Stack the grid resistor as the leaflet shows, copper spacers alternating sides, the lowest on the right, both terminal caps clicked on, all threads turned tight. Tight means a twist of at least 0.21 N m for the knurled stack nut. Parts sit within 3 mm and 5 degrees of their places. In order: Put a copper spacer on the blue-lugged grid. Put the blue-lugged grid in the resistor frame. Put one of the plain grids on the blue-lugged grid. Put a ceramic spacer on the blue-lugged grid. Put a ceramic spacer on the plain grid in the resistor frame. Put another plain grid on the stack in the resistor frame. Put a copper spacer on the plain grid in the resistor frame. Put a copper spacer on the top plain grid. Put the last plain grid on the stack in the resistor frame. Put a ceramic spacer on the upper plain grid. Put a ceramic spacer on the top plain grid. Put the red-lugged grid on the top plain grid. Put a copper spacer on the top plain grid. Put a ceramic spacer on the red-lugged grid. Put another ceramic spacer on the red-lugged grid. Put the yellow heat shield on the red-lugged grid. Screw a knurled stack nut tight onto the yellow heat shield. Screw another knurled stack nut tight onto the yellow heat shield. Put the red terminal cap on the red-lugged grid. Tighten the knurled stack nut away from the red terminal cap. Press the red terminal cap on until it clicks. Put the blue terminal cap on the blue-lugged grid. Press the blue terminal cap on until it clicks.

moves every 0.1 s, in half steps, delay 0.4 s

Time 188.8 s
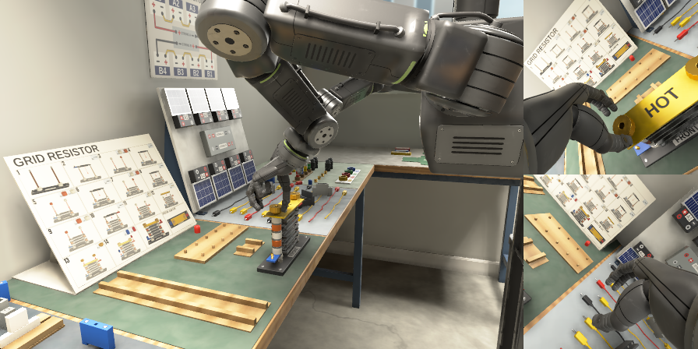C512 R516551504500600500403500523046t513510604i520569605m505569605r491534555l482532550e596487545 L501557439500600500593500462042t516488605i522434606m507433605r491464547l482465542e492473375

L543498528500494500500e510488557
L551500503e513476546
L550500478500494500500e514470532
L530502457500494500500e509474504
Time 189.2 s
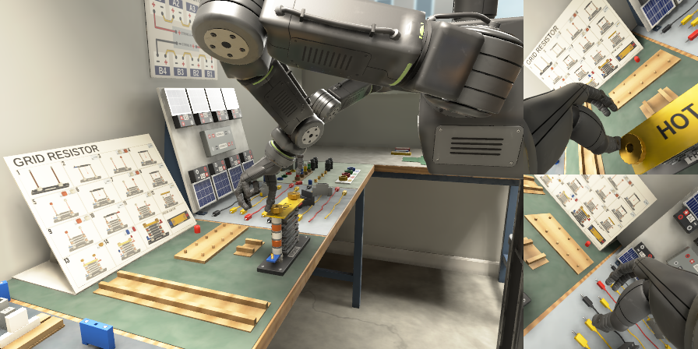C512 R516551504500600500403500523046t513510604i520569605m505569605r491534555l482532550e596487545 L496558444500600500594500465034t507479604i522434606m507433605r491464547l482465542e492473376

L508502444500494500500e503484478
L480502451500494500500e498492463
L459502464500494500500e497496465
L451502491500494500500
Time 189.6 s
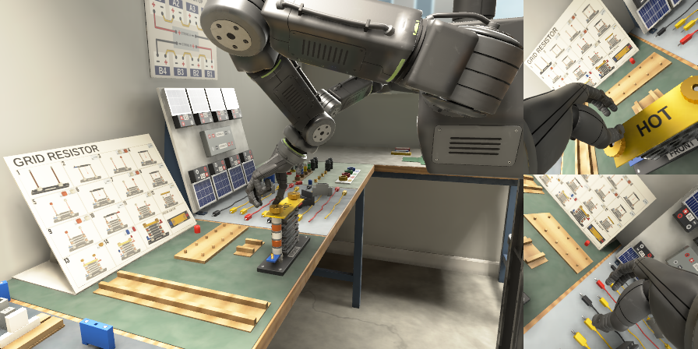C512 R516551505500600500403500523046t513510604i520569605m505569605r491534555l482532550e596487545 L502557446500600500594500467025t517471602i522434606m507433605r491464547l482465542e494470384

L457500519500494502500t497493499
L479500539500494502500
L502500547500494502500
L526498538
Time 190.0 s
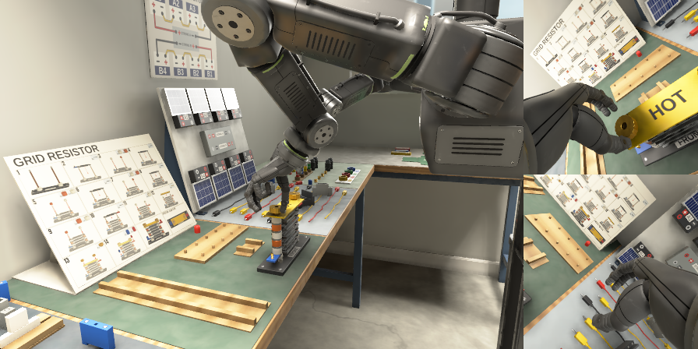C512 R516551504500600500403500523046t513510604i520569605m505569605r491534555l482532550e596487545 L502558439500600500595500470042t516488605i522434606m507433605r491464547l482465542e494468380

L544500524502494500500e507502544
L552500497e511488535
L547502473500494500500e513476523
L527502453500494500500e509476498
